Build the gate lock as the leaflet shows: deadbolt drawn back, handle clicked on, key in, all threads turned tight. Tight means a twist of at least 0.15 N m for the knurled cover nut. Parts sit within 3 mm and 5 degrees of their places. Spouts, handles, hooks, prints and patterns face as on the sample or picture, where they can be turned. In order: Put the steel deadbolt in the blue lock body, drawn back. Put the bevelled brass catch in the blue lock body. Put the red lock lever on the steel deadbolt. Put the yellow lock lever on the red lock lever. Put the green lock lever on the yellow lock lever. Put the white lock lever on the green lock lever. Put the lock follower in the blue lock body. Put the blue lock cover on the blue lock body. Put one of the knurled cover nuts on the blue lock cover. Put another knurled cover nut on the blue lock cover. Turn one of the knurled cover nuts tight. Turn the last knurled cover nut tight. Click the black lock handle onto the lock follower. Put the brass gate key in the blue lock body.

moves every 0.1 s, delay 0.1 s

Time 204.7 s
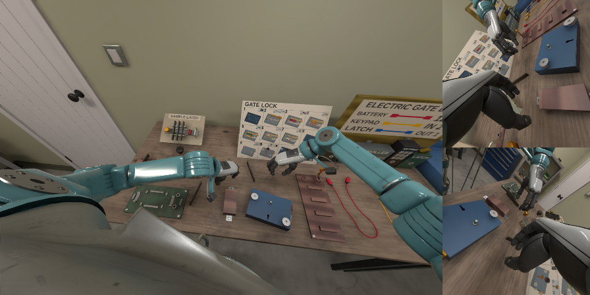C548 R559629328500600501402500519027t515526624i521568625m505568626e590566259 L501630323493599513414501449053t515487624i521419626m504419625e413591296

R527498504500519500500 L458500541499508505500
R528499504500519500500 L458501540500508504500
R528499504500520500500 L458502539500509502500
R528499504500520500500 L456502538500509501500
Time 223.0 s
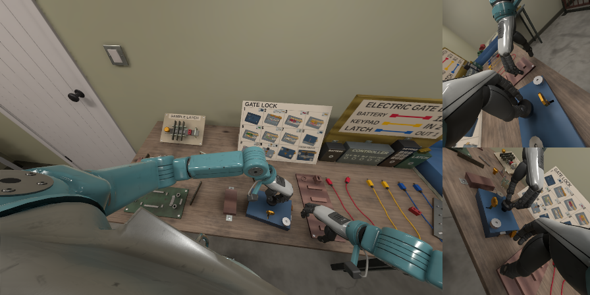C548 R577636279500600500469500595060t515509625i521584625m504584626e626555207 L548632301501600501401501511011t516466624i521440626m504440624e453592305

L497505502t497527499i500483500m500482500
L497501502t498529499m499490499
L499496501t500514499m499497499
L500495499t501497500
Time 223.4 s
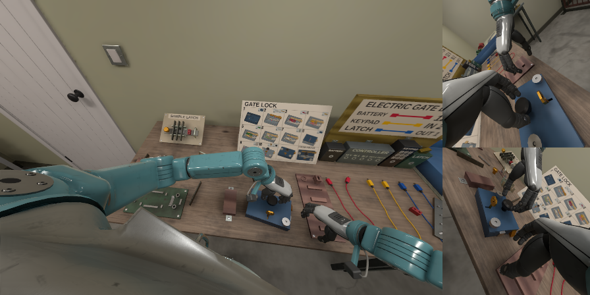C548 R576636279500600500469500595060t515509625i521584625m504584626e626555206 L547632301500600500401500511052t513490624i521424626m504421626e452592305

Lt501490501m500501500
L500499500
Lt501495500
hold
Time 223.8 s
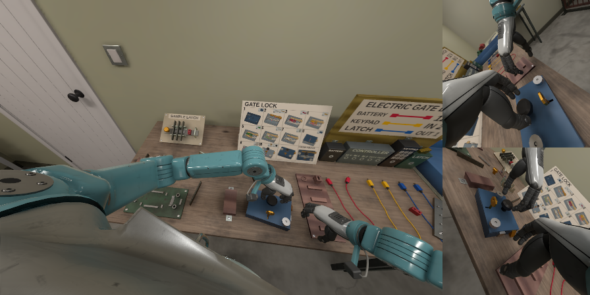C548 R576636279500600500469500595060t515509625i521584625m504584626e626555206 L547631301500600500401500511050t514486625i521422626m504422625e452592305

L500501500
hold
L500503500
L500506500
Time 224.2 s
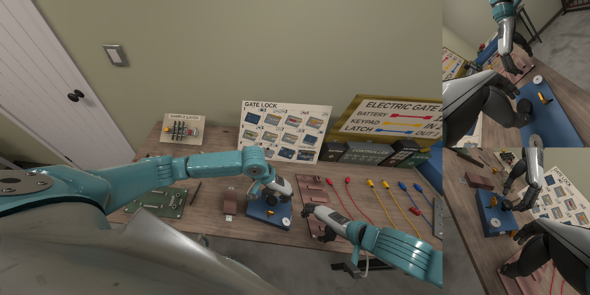C548 R576636279500600500469500595060t515509625i521584625m504584626e626555206 L547631301500600501401500511048t515484624i521422626m504422625e452592305

L500509500
L500511500
L500510500
hold
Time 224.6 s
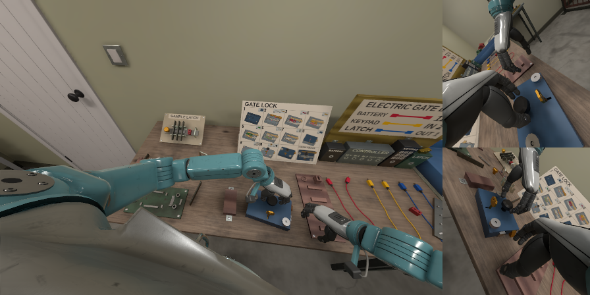C548 R576636279500600500469500595060t515509625i521584625m504584626e626555206 L547635301500600500401500511048t515484624i521422626m504422625e451593304

hold
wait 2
Lt500498500i500504500m500503500
Lt500496500i500506500m500505500
Lt500496500m500505500
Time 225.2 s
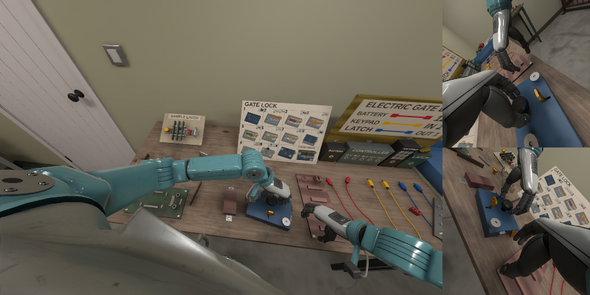C548 R576636279500600500469500595060t515509625i521584625m504584626e626555206 L547635301500600500401500511045t515484624i521424626m504423625e451593304

Lt500496500i500506500m500505500
Lt500496500i500506500m500505500
Lt500496500i500506500m500505500
Lt500501500i500501500m500505500
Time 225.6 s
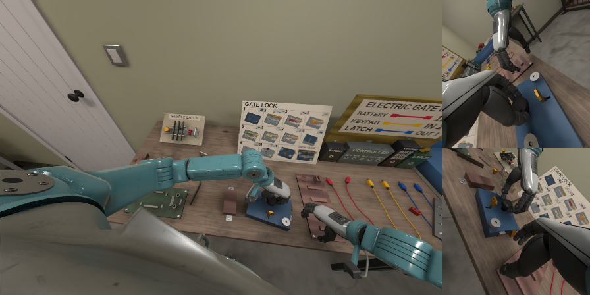C548 R576636279500600500469500595060t515509625i521584625m504584626e626555206 L547635301500600500401500511036t515480625i521430626m504429626e451593304

Lt500496499i500504499m500501499
Lt501488498i500508498m500502499
Lt502480496i499512497m500504498
Lt502480495i499513496m500505498
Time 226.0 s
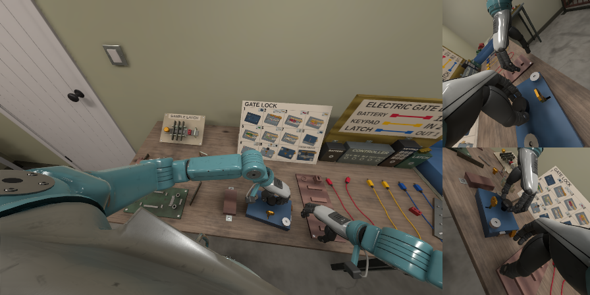C548 R576636279500600500469500595060t515509625i521584625m504584626e626555206 L547635301500600501401500511034t515480624i521431626m504430625e451593304

L500498500i499514496m500507498
L500497500
Lt501481496
hold
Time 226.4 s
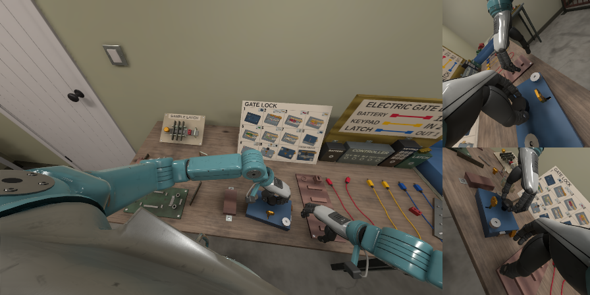C548 R576636279500600500469500595060t515509625i521584625m504584626e626555206 L547635301500600500401500511033t515479624i521431626m504431625e451593304

hold
hold
hold
L500499500
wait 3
L501501499501498501500
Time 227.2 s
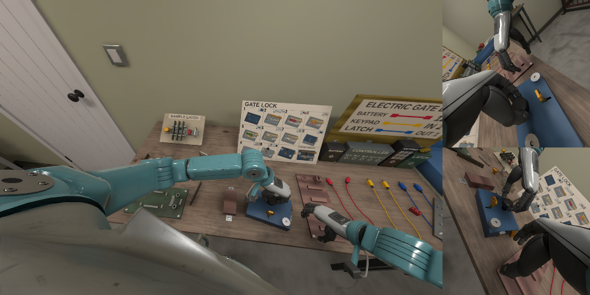C548 R576636279500600500469500595060t515509625i521584625m504584626e626555206 L547635301500600500401500511033t515479624i521432626m504431625e451593304

L502503499501496501500
L502503499501497501500
hold
hold
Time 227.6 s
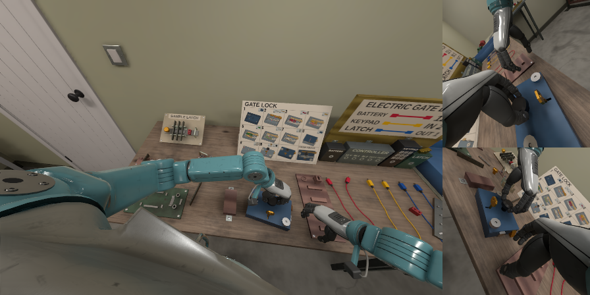C548 R576636279500600500469500595060t515509625i521584625m504584626e626555206 L547636300499600501400499507033t515479624i521432626m504431625e452594303

Lt501485497i500511498m501505499
Lt500495499i500504499m500502499
Lt500501500i500499500m500499500
Lt500501500i500499500m500499500
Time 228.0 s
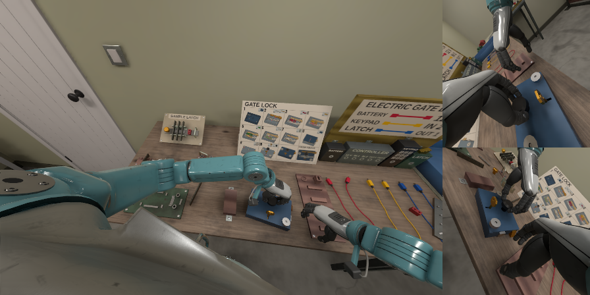C548 R576636279500600500469500595060t515509625i521584625m504584626e626555206 L547635300499600502400499507033t515479624i521431626m504430625e452594303

Lt500501500i500498500m500498500
Lt500502500i500497500m500497500
Lt500505500i500492500m500494500
Lt500506500i500492500m500493500
Lt500504500
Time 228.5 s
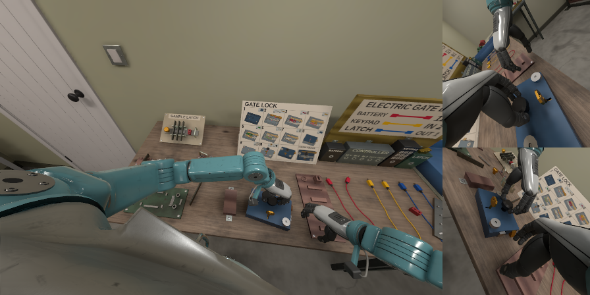C548 R576636279500600500469500595060t515509625i521584625m504584626e626555206 L547635300499600502400499507041t515483624i521427626m504427625e452594303

Lt501500500
L500499500
L499493500
L499485500
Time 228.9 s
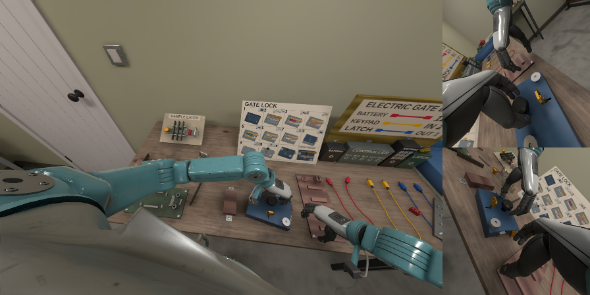C548 R576636279500600500469500595060t515509625i521584625m504584626e626555206 L547635300499600502400499507049t515486624i521421626m504421625e452594303

L495475501
L488468503
L473469506
L460474509
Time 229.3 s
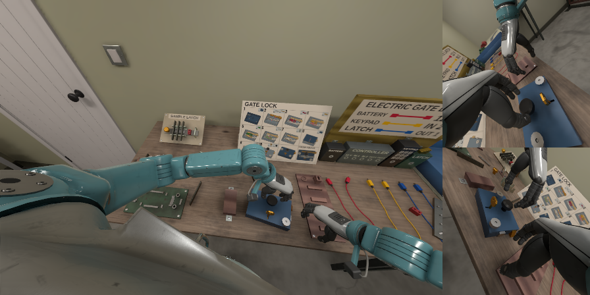C548 R576636279500600500469500595060t515509625i521584625m504584626e626555206 L545626301499600502400499507049t515485624i521421626m504421625e451591306

L454479510
L458482509
L469487506
L480492504
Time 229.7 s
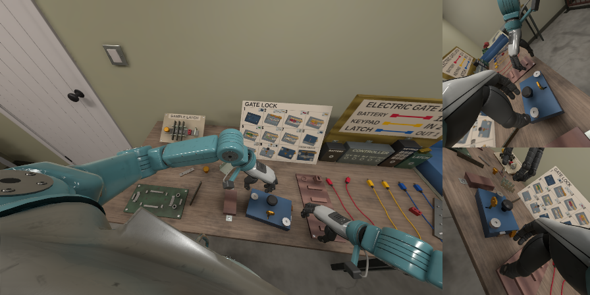C548 R576636279500600500469500595060t515509625i521584625m504584626e626555206 L528616305500600502400499507049t515485624i521421626m504421625e435587310

L490496502
L497499501
hold
hold
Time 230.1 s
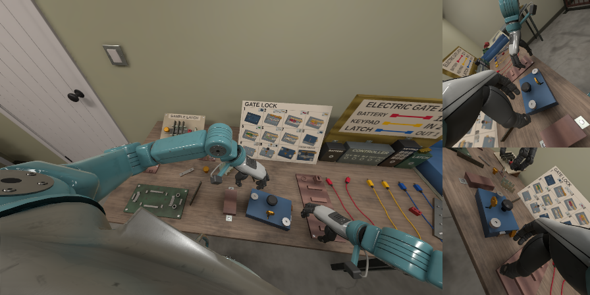C548 R576636279500600500469500595060t515509625i521584625m504584626e626555206 L522614306499600502400499507049t515485624i521421626m504421625e430585310

hold
hold
hold
hold
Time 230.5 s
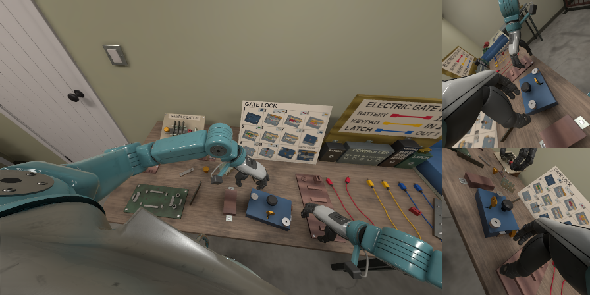C548 R576636279500600500469500595060t515509625i521584625m504584626e626555206 L523614306499600502400499507049t515485624i521421626m504421625e430585310

hold
hold
hold
hold
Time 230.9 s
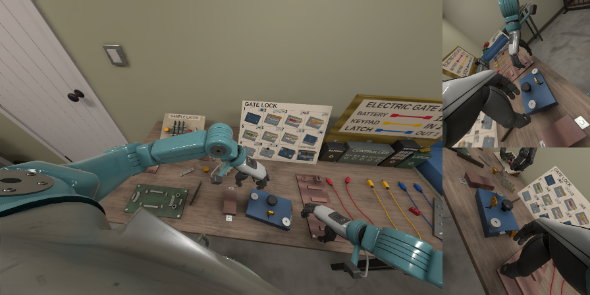C548 R576636279500600500469500595060t515509625i521584625m504584626e626555206 L523614306499600502400499507049t515485624i521421626m504421625e430585310

done
